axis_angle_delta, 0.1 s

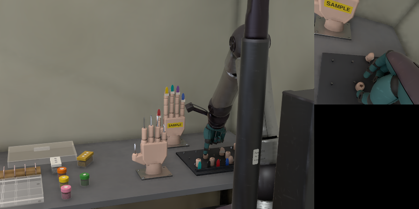R 536 -119 45, 10 14 -99, 80 -60 0, 16, tips 15 25 124, 15 69 126, 7 43 74, -10 40 66, -21 39 60. Camera -708 657 616, 88 -40 -27, -42 -91 1

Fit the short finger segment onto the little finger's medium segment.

position: 0.0 0.0 -0.1; rotation: -0.97 0.05 -0.23 0.2; thumb: 0.0 0.0 0.0; index: 0.0 0.0 0.0; middle: 0.0 0.0 0.0; ring: 0.0 0.0 0.0; little: 0.0 0.0 0.0
